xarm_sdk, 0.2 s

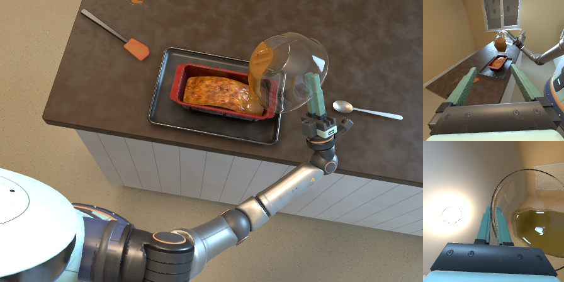R 503 -482 1186, 58 38 72, 50 53 -68, 10. L 348 201 1234, 44 -88 -16, -90 -44 -3, 80. Camera -8 -280 1995, 37 0 -93, 16 -99 6
right.set_servo_cartesian([502.9, -482.4, 1185.7, -43.6, 6.9, -49.3])
right.set_gripper_position(106)
left.set_servo_cartesian([347.6, 201.0, 1234.0, -168.4, -80.4, -75.5])
left.set_gripper_position(850)

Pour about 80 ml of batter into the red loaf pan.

right.set_servo_cartesian([502.4, -463.3, 1199.9, -46.5, 2.2, -49.5])
right.set_gripper_position(0)
left.set_servo_cartesian([346.9, 201.5, 1234.4, -168.2, -80.5, -75.8])
